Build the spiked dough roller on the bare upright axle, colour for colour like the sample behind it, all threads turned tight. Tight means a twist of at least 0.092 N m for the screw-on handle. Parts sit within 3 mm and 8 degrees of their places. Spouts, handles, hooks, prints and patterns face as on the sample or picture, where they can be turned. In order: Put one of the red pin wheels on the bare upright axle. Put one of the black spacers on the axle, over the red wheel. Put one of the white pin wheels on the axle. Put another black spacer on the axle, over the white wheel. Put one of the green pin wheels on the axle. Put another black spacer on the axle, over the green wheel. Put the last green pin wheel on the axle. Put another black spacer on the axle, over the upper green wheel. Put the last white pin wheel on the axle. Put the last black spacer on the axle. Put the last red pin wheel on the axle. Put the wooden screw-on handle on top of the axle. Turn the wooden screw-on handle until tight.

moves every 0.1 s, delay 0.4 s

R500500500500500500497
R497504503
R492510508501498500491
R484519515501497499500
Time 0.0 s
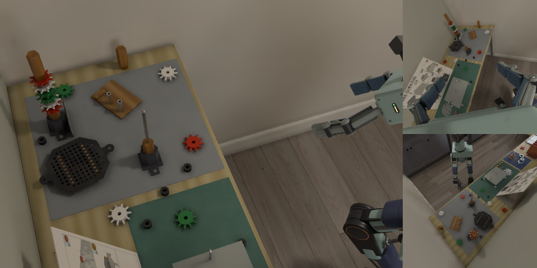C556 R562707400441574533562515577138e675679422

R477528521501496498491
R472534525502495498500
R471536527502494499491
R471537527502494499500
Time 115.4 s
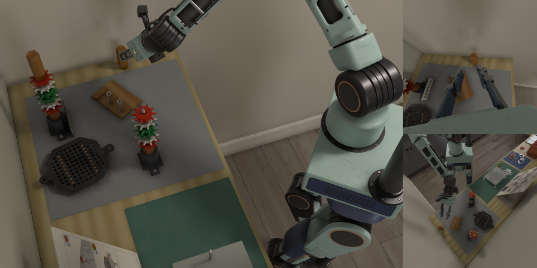C556 R448790517458575551577500563039e545684498

R498502503500500501500
hold
R499501501
hold
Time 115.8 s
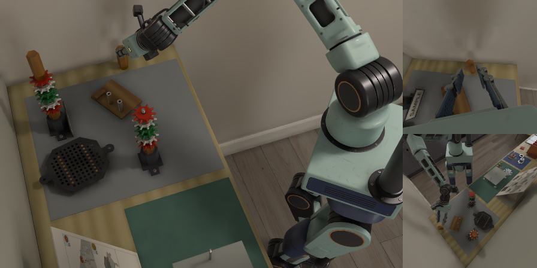C556 R444799527459575552578500562040e542693502

hold
hold
R498505503
R495511507500499500500
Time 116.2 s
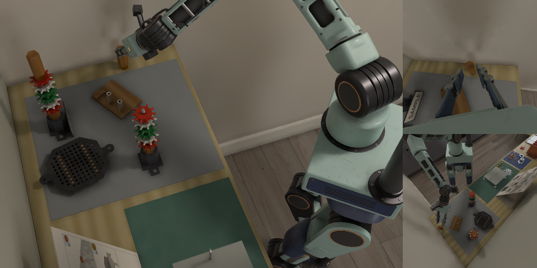C556 R444799528458575552578501562040e542694502

R492516511
R491518512500499500500
R491517510
R493514508
R495510506
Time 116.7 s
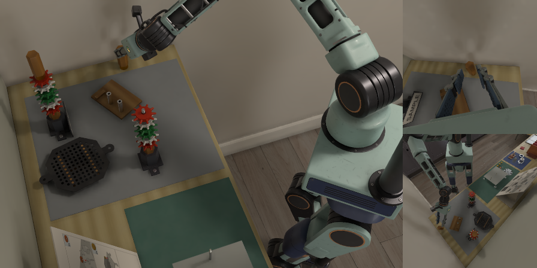C556 R442802530458575551578501563040e541696503

R497506504
hold
hold
R500500500500500500480
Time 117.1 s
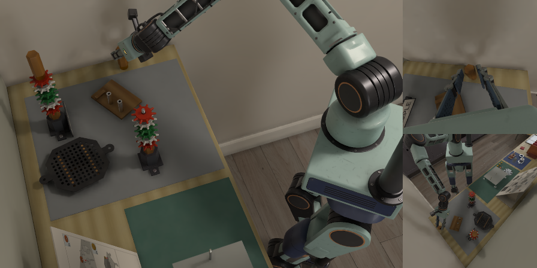C556 R439809534458575551578501563039e537703503

hold
hold
hold
hold
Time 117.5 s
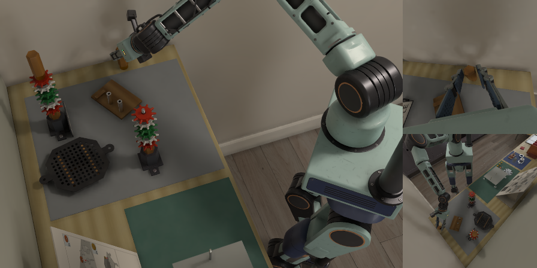C556 R438810535458575551577501563040e537704503

hold
R500500500500500500492
hold
hold
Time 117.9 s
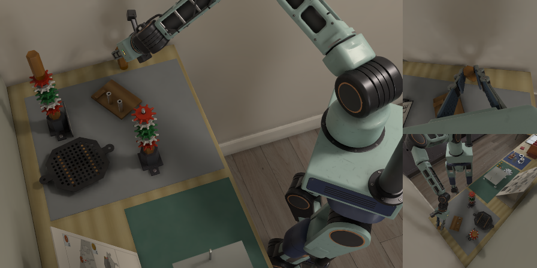C556 R438810535458575551578501563027e537704503

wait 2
R501491497e504495501
R503481493500499500500e508486500
R509469488500496500500e515473499
R515461483500492500500e524462498
R520458477500488500500e531457497
R523459472500486500500e535456494
R522462467499485499500e534459490
